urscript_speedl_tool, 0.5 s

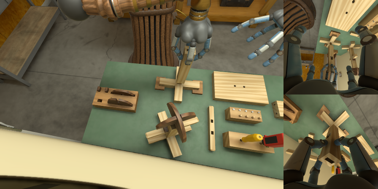R 165 519 413, 0 99 -16, 99 -2 -17, 38, tips 0 -27 178, 29 0 178, 0 31 178, -29 0 178. L 462 533 462, -57 82 -10, 69 41 -60, 195, tips 0 110 179, 110 0 179, 0 -110 179, -110 0 179. Base. Camera 802, -8 91 41, 100 8 0

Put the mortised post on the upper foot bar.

speedl(in_tool([0.005, -0.002, 0.017, 0.00, 0.01, 0.00]), a=5) # right
rq_move(225) # right
set_thumb([0.000, 0.000, 0.000]) # right
set_index([0.000, 0.000, 0.000]) # right
set_middle([-0.002, -0.001, -0.001]) # right
set_ring([0.000, 0.000, 0.000]) # right
speedl(in_tool([0.001, -0.001, -0.001, 0.00, 0.00, 0.00]), a=5) # left
rq_move(0) # left
set_thumb([0.000, 0.000, 0.000]) # left
set_index([0.000, 0.000, 0.000]) # left
set_middle([0.000, 0.000, 0.000]) # left
set_ring([0.000, 0.000, 0.000]) # left
set_base([0.000, 0.000, 0.000])
